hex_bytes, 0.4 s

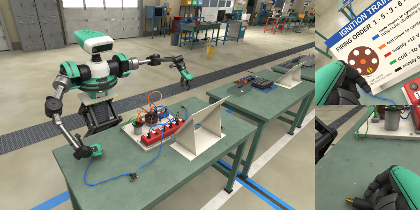R -385 903 994, -38 77 51, 80 0 60, 15, tips 16 25 124, 16 69 125, 6 43 74, -10 40 66, -21 39 60. L 233 606 1372, -1 100 -1, -73 0 68, 16, tips 15 -25 124, 15 -68 125, 7 -44 74, -10 -41 66, -21 -39 60. Base. Camera 917, 2 48 88, 100 -4 0

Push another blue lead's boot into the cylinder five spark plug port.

7FB802800800800800FFF8138B17D881D7517D88007FD7CF8018027CD8088087CA800800800800800800D57800800800800800800800800800800800800800800800800800800
